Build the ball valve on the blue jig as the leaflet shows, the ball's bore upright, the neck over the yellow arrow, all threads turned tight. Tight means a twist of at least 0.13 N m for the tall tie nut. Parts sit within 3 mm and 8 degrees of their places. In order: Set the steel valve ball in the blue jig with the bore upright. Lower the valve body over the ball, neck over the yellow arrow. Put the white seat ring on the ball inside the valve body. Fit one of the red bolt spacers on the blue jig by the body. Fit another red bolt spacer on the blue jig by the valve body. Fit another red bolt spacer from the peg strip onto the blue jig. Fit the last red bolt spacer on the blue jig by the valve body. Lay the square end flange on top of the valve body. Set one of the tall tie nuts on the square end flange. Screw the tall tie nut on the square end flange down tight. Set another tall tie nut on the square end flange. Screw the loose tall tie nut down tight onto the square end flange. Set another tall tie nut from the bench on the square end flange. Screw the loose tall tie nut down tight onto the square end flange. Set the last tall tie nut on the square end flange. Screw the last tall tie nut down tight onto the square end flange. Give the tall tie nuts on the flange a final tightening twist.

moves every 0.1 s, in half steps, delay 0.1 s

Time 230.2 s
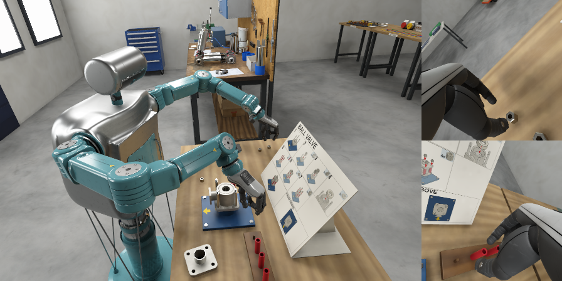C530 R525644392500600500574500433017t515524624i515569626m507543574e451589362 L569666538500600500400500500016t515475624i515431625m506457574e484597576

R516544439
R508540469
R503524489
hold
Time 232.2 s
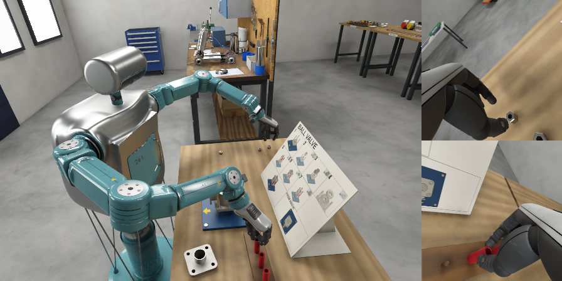C530 R528663381500600500574500433004t515532624i516559625m506544572e448600358 L569666538500600500400500500016t515475624i515431625m506457574e484597575

Rt501509498i501493498m500500497
Rm500500497
Rm500500497
Rt501509498i501491498m500500497
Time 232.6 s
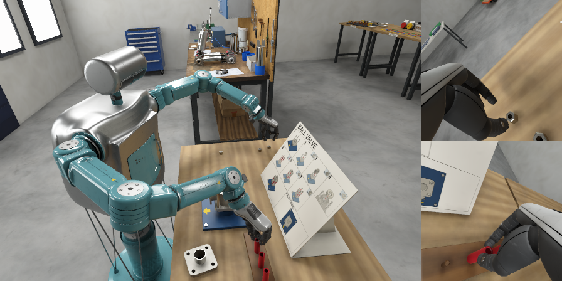C530 R528663381500600500574500433004t516533624i516559625m506544568e448600358 L569666538500600500400500500016t515475624i515431625m506457574e484597575

hold
R500490500i501491497m500500497
R500474500
R497450503e495468495
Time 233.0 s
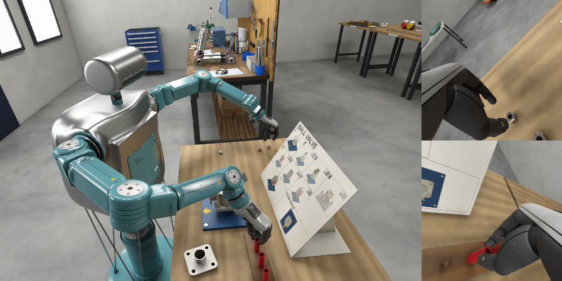C530 R528662381500600500574500433004t516533624i516559625m507544565e448600358 L569666538500600500400500500016t515475624i515431625m506457574e484597575

R491428511t501509497m500501498
R481416528
R466418549
R452428565
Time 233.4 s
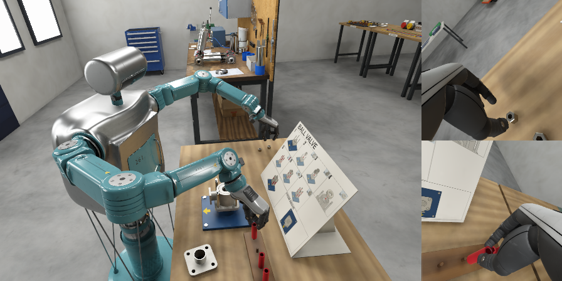C530 R525647385501600500574500433004t516533624i516559625m507545563e447592357 L569666538500600500400500500016t515475624i515431625m506457574e484597576

R442440576e504460513
R440450583e507460519
R437458586e514464527
R437468588
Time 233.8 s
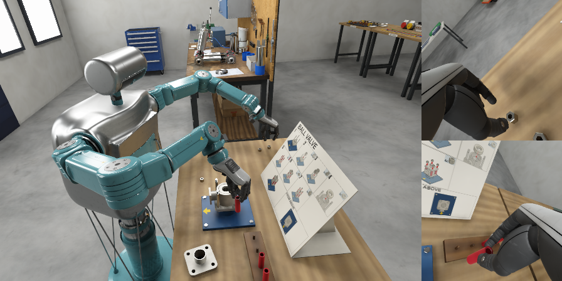C530 R513634401501600500574499433004t516533624i516559625m507545563e448584359 L569666538500600500400500500016t515475624i515431625m506457574e484597576

R439476586
R446486573e523478537
R461496554e512466534
R478502531e504470522
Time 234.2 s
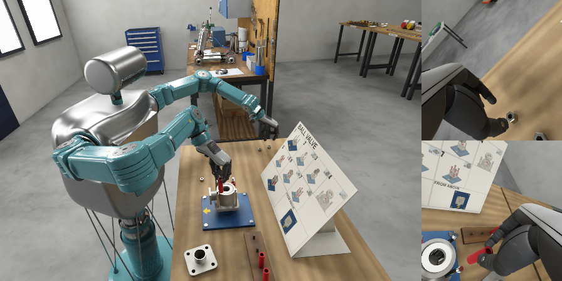C530 R500630418501600500574499433004t516533624i516559625m507545562e452579367 L569666538500600500400500500016t515475624i515431625m506457574e484597575

R491502513
hold
R500500500
hold
hold
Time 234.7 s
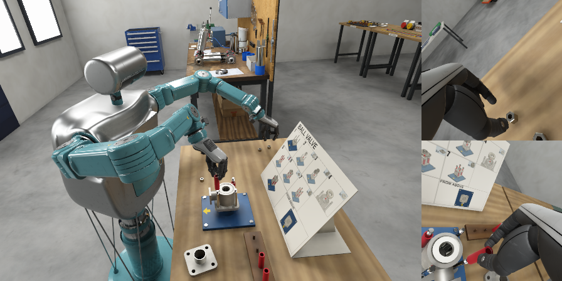C530 R498630421500600500574500433004t516533624i516559625m507545562e452575370 L568666538500600500400500500016t515475624i515431625m506457574e484597575

hold
R502508499
R502516499
R502524499
R500532500
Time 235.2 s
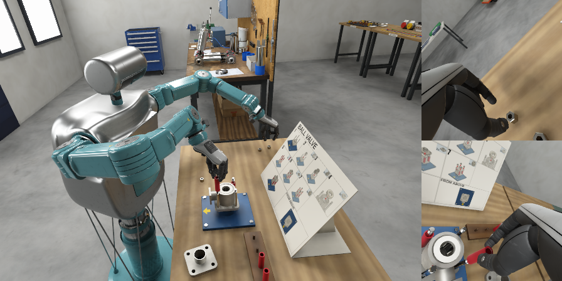C530 R499632420500600500574500433004t516533624i516559625m507545562e453576370 L569666538500600500400500500016t515475624i515431625m506457574e484597575

R500548500
R500562500
R500566500
R500560500
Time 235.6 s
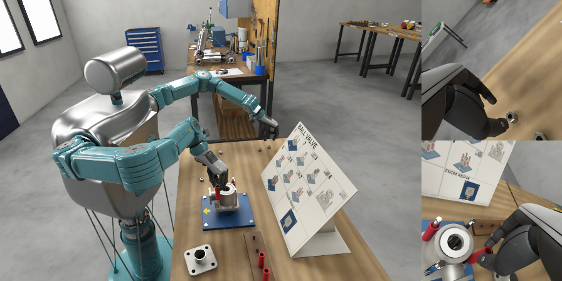C530 R499642420500600500574500433004t516533624i516559625m507545562e455581370 L568666538500600500400500500016t515475624i515431625m506457574e484597575

R500544500
R500526500e502506501
R500512500e500496500
R500502500e500498500
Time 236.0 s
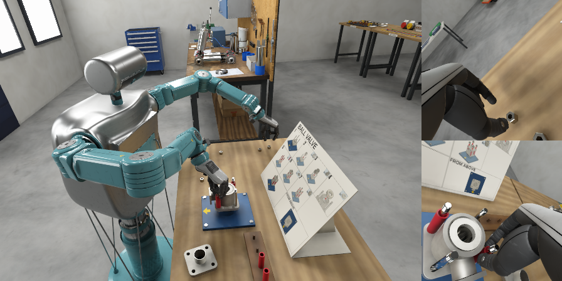C530 R499652420500600500574500433004t516533624i516559625m507545562e456586370 L569666538500600500400500500016t515475624i515431625m506457574e484597575

hold
hold
hold
Rt500505499i500496499
Rt499500500i500499500
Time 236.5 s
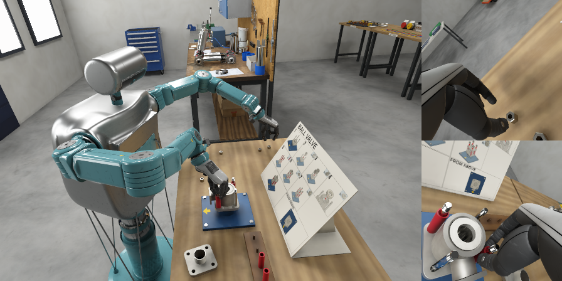C530 R499652420500600500574500433004t516533624i516559625m507545562e456586370 L569666538500600500400500500016t515475624i515431625m506457574e484597575

Rt500499500i500501500
Rt500498500i500501500
Rt501498500i500502500
Rt501497500i500503500
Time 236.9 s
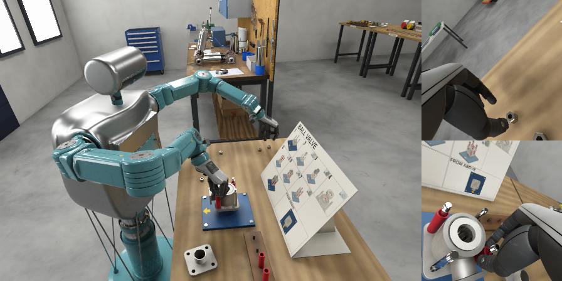C530 R499652420500600500574500433007t515531624i516561625m507545562e456586370 L569666538500600500400500500016t515475624i515431625m506457574e484597575

Rt500497500i500504500
Ri500504500m500499505
hold
Rt500499500i500502500m500500506
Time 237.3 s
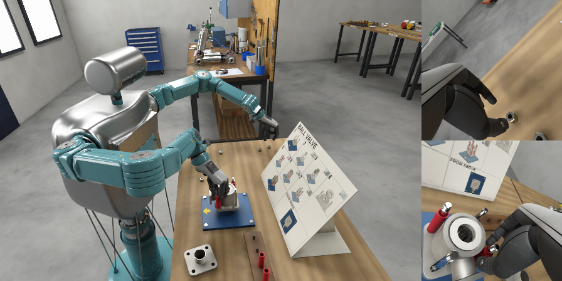C530 R499652420500600500574500433012t516528624i516565625m507544564e456586370 L569666538500600500400500500016t515475624i515431625m506457574e484597575

R500490500m500500503
R500472500m500500502
R500454500m500500502
R501446498500498500500
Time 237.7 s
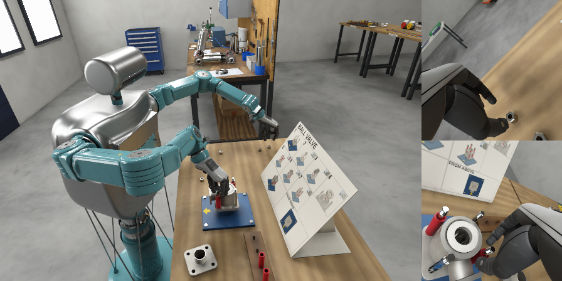C530 R499648420500600500574500433013t516527624i516567625m507544569e456585370 L569666538500600500400500500016t515475624i515431625m506457574e484597575

R510452483500490500500t500497500i500502500m500500502
R524472458500478500500m500500502
R539488431500464500500m500500502
R553498408500452500500m500500502e434514421
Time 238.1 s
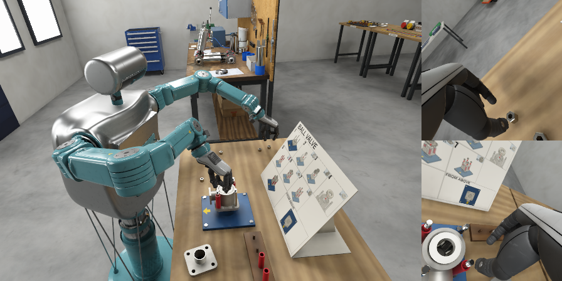C530 R502640415500600500582500442016t515525624i516569625m507544572e451581365 L569666538500600500400500500016t515475624i515431625m506457574e484597576

R560502394500444500500m499500502e427516423
R561508392500442500500
R561514392500442500500m500500501
R561520392500440500500
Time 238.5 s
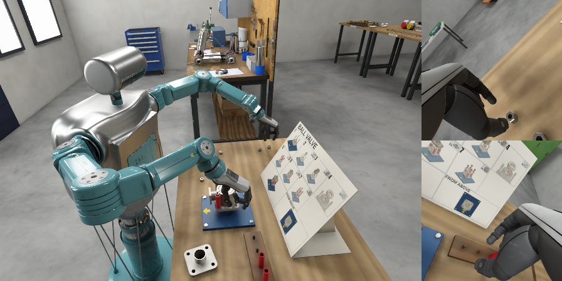C530 R514641393499600500598501478017t515524624i516569625m506544574e438585350 L568666538500600500400500500016t515475624i515431625m506457574e484597575

R558528397499442498500
R554540404499444498500
R542546426499454498500
R525544456499466498500
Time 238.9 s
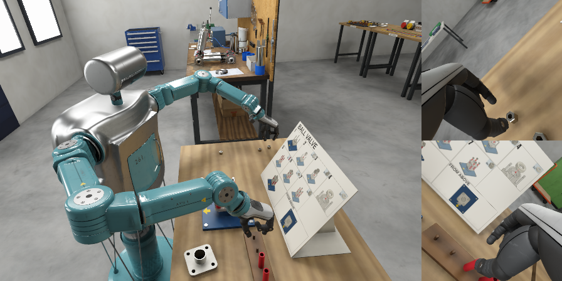C530 R526647372499600501598501519017t515524624i516569625m506543574e434593346 L568666538500600500400500500016t515475624i515431625m506457574e484597575

R511534480499480498500
R505516495498490499500
hold
hold
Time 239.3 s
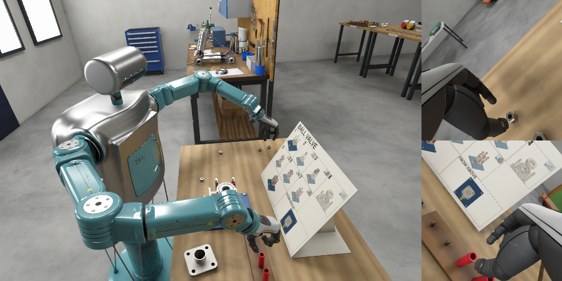C530 R529653368500600500595500531017t515524624i516569625m506543574e436599347 L569666538500600500400500500016t515475624i515431625m506457574e484597575

hold
R498522501t500504500i500495500
R497544503
R497552503502502499500t500504500i500495500e500518500
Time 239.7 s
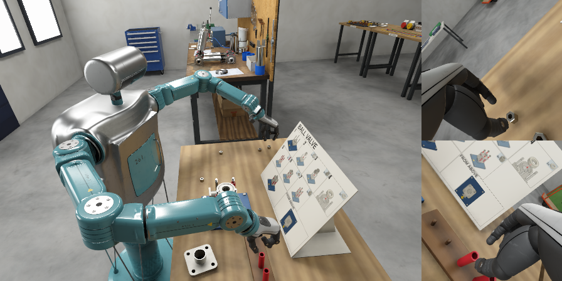C530 R529656368500600500595500531014t516526624i516567626m506543574e436599347 L568666538500600500400500500016t515475624i515431625m506457574e484597575

R499544502t500503500e502514501
R500526500500500500500t500501500
R500510500t500504499i500494498m500500499
Rt499499500i499499500m500500501
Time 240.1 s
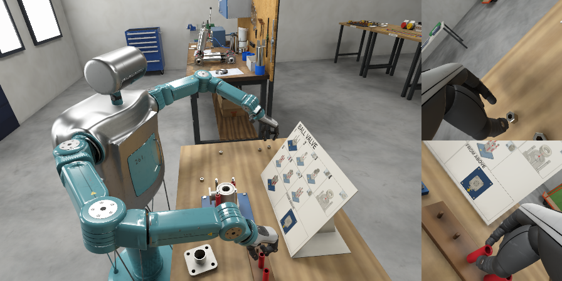C530 R528663368500600500595500531009t516529624i516563625m506543574e436603347 L569666538500600500400500500016t515475624i515431625m506457574e484597575

Rt500502499i500497499m500500499
Rt500506499i501494499m500500497
Rt501509498i502491497
R500500500m500500497
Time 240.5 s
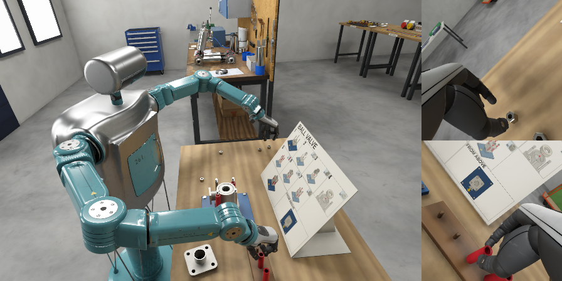C530 R528663368500600500595500531005t515531623i516560625m507544572e436603348 L569666538500600500400500500016t515475624i515431625m506457574e484597575

Rt501508498i501492498m500500497
Rm500500497
Rm500500497
Rt501509498m500500497
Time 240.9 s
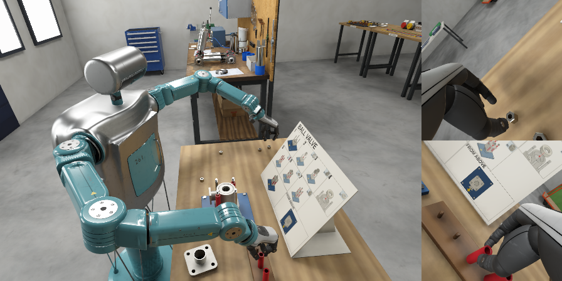C530 R528663368500600500595500531004t516532624i516559625m507544568e436603348 L569666538500600500400500500016t515475624i515431625m506457574e484597575

R500490500
R500470500i501492497m500500497
R498448509500496500500
R494434522500490500500
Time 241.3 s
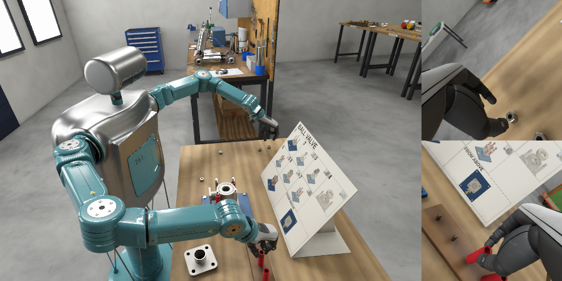C530 R528659369500600500595500531004t516532624i516559625m507544565e436602347 L569666538500600500400500500016t515475624i515431625m506457574e484597575

R488432545500482500500m500501498
R481432572500476500500
R474438594500472500500e504464505
R473444603500472500500
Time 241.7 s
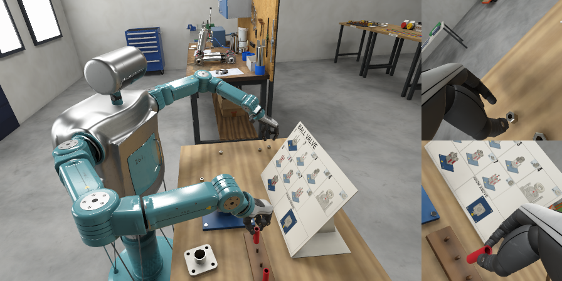C530 R525645380500600500590500544005t516532624i516559625m507545563e436596347 L569666538500600500400500500016t515475624i515431625m506457574e484597575

R471452606501472502500
R470458608501470502500
R470460608500470500500
R472466607502472499500e528478527
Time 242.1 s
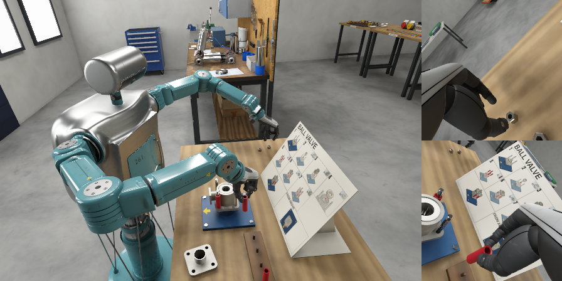C530 R519635403500600499578500562005t516532624i516559625m507545563e439590350 L569666538500600500400500500016t515475624i515431625m506457574e484597575

R476474592502478501500
R481486567501484502500
R488496541500488500500
R496500516
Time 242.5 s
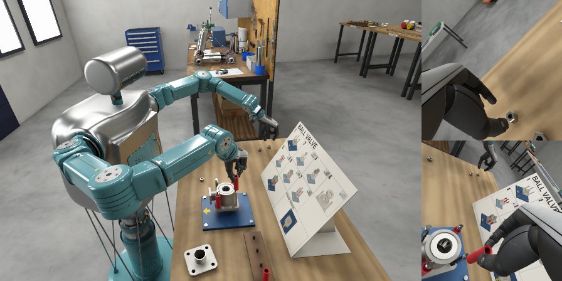C530 R514630420500600500568501573005t516532624i516559625m507545563e444587355 L569666538500600500400500500016t515475624i515431625m506457574e484597575

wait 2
R500500500
hold
R502508499
R502516499
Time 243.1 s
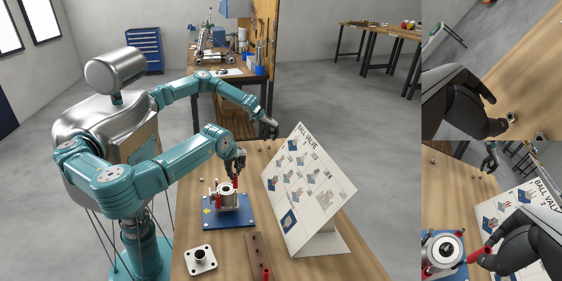C530 R514631421500600500567500575005t516532624i516559625m507545563e445587356 L569666538500600500400500500016t515475624i515431625m506457574e484597575

R502526499
R500534500
R500548500
R500562500
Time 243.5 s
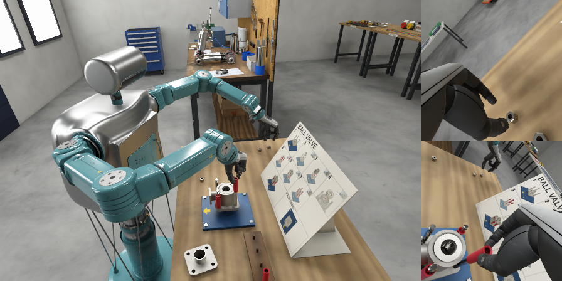C530 R514636421500600500567500574005t516532624i516559625m507545563e445589356 L569666538500600500400500500016t515475624i515431625m506457574e484597575

R498566501e501526498
R498558501e499520498
R500540500
R500526500
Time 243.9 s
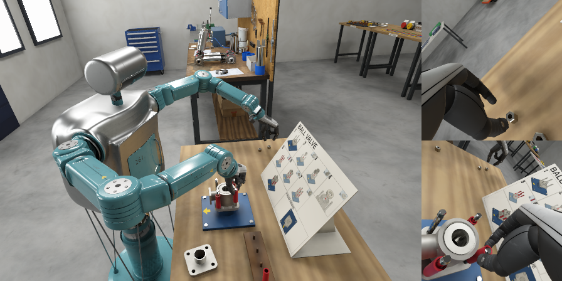C530 R514648421500600500567500574005t516532624i516559625m507545563e446595355 L569666538500600500400500500016t515475624i515431625m506457574e484597575

R500512500
R500504500
hold
hold
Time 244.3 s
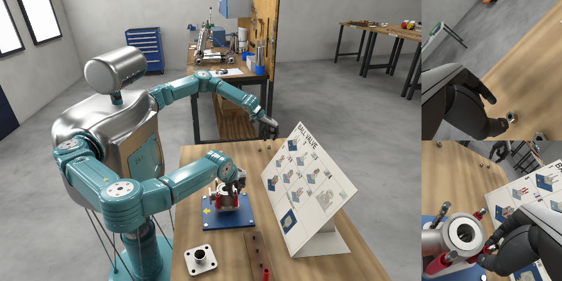C530 R514652421500600500567500574005t516532624i516559625m507545563e446597355 L569666538500600500400500500016t515475624i515431625m506457574e484597575

Rt501505499i501496499
Rt501500500i500499500
Rt500499500i500501500
Rt500498500i500501500
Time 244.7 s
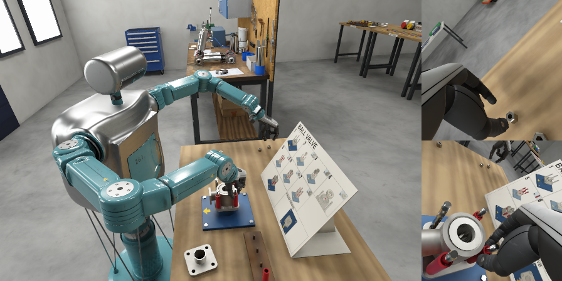C530 R514652421500600500567500574006t516531624i516560625m507545563e446597355 L569666538500600500400500500016t515475624i515431625m506457574e484597575

Rt500498500i500502500
Rt500497500i500503500
Ri500504500m500500501
Ri500504500m500500502
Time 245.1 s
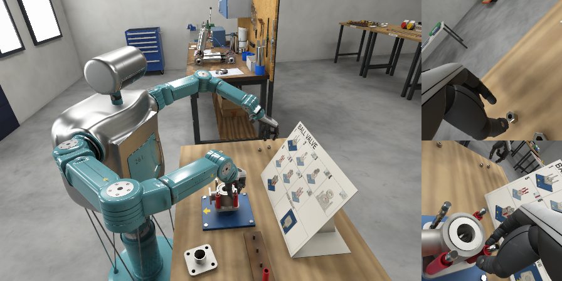C530 R514652421500600500567500574010t516528624i516563625m507545563e446597355 L569666538500600500400500500016t515475624i515431625m506457574e484597575

Rt500499500m500498507
Ri499502500m500499509
R500488500m499499507
R500470500t500499500m499500505
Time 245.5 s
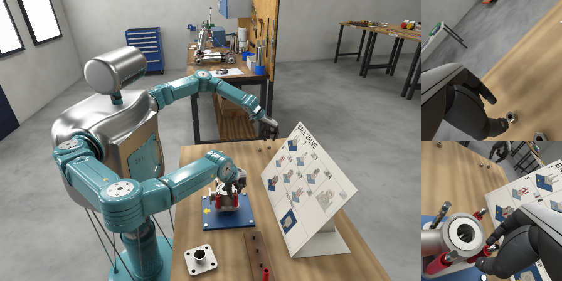C530 R514652421500600500567500574012t516527624i515567625m507543571e446597355 L569666538500600500400500500016t515475624i515431625m506457574e484597575

R499452498
R501446496502502499500
R506456478500508500500t500497500i500502500m500501501
R514478446500518500500
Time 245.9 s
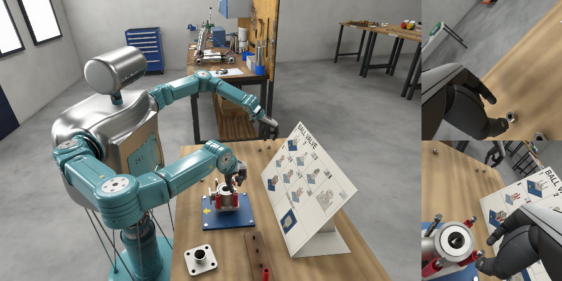C530 R514643421500600500567500574013t515527624i515567625m506543574e445593355 L569666538500600500400500500016t515475624i515431625m506457574e484597575

R520498414501528502500t500498500e470494473
R525508389501536502500e465496470
R528512378500542500500e463500471
R529516374500544500500e468506476
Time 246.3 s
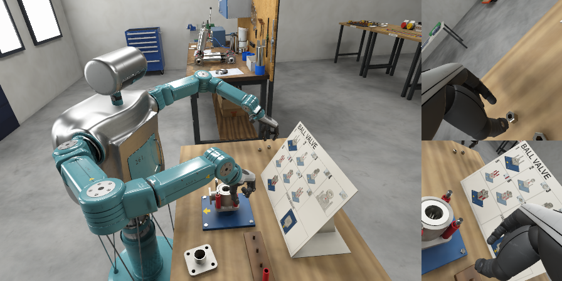C530 R518641404499600501580500560017t515524624i515569625m506544574e439592350 L568666538500600500400500500016t515475624i515431625m506457574e484597576

R529520374500542500500e474510480
R529524374498542501500e482512486
R528526378498542499500e492512492
R528530382498540499500e497512497
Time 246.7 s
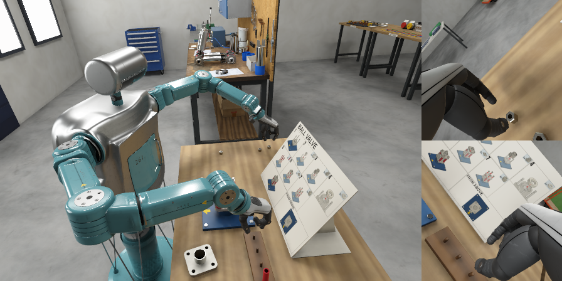C530 R525646374499600501596500529017t515524624i515569625m506544574e434594346 L569666538500600500400500500016t515475624i515431625m506457574e484597576

R523532402498534501500e502512501
R515532436500526500500
R509524466499516498500
R503512487
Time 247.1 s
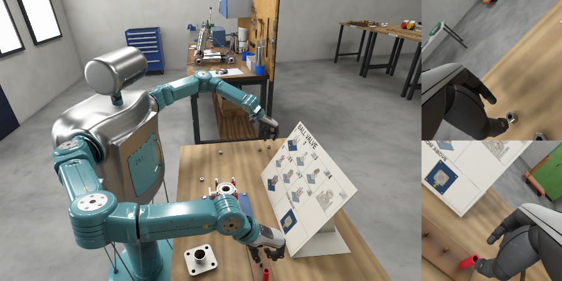C530 R529652357499600501600501508017t515524624i515569625m506544574e434596346 L569666538500600500400500500016t515475624i515431625m506457574e484597576

hold
hold
R501520502t500504500i500496500
R499542504498498501500
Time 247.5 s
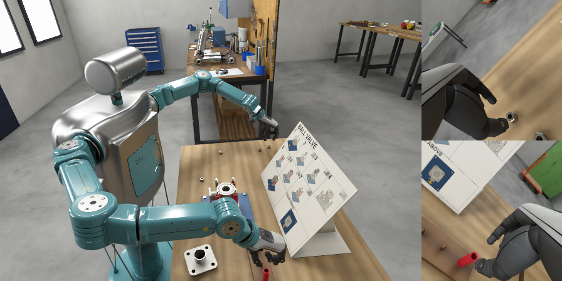C530 R529653356500600500600500505017t515524624i515569625m506544574e434597346 L569666538500600500400500500016t515475624i515431625m506457574e484597576

R499550502t500504500i500496500
R501544502t500504500i500496500
R500528500t500501500i500498500
Rt500505499i501494499m500500498
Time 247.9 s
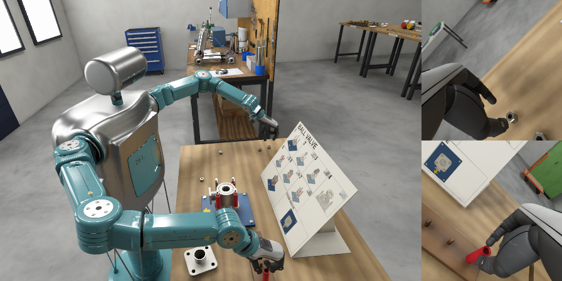C530 R529663356500600500600500506009t516530624i515564625m506544574e435601346 L569666538500600500400500500016t515475624i515431625m506457574e484597576

Rt500499500i500499500m501500500
Rt500503499i500496499m500500499
Rt500506499i500494498m500500497
Rt500509498i501491497
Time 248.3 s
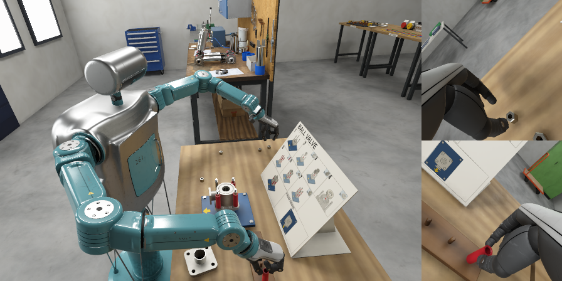C530 R529663356500600500600500506006t516531624i516561625m506544573e435602346 L569666538500600500400500500016t515475624i515431625m506457574e484597576

Rm500500497
Rt501508498m500500497
Rm500500497
Rm500500497
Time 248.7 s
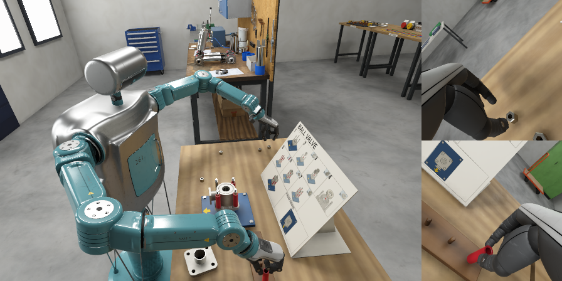C530 R529663356500600500600500506004t515533624i516560624m506544569e435602346 L569666538500600500400500500016t515475624i515431625m506457574e484597576

Rm500500497
R500488500
R501468502m500500497
R496444509500496500500
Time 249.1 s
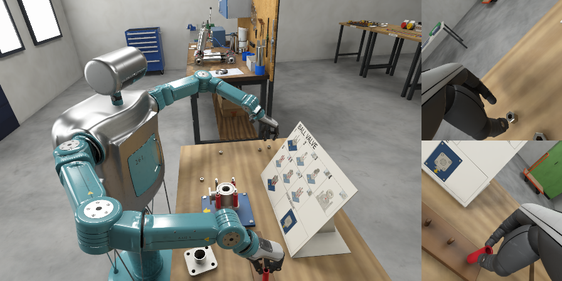C530 R529662356500600500600500506004t515533624i516560624m507544566e435601346 L569666538500600500400500500016t515475624i515431625m506457574e484597576

R492428523500488500500e493462496
R480424547500480500500m500501498
R469430577501474502500
R461442598501470502500
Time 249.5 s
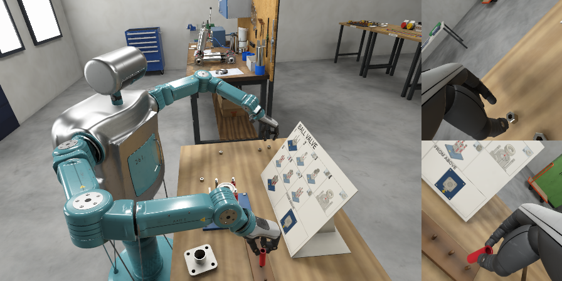C530 R526647363500600499599500516004t515533624i516560624m507545563e433595345 L569666538500600500400500500016t515475624i515431625m506457574e484597575

R457452607500470500500
R456460610500470500500
R454466612501470502500e504480505
R455472614502470501500e511474511
